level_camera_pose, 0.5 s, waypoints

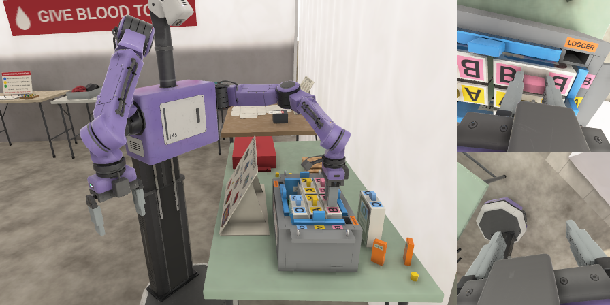R -279 401 636, 0 100 0, -69 0 -72, 94. L 308 523 892, 0 100 0, -7 0 -100, 32. Base. Camera 724, -2 36 93, 100 5 0
R430600409500600500431500428094 L577631473500600500493500400032 B500500500

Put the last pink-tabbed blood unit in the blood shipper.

L577631473500600500493500400054
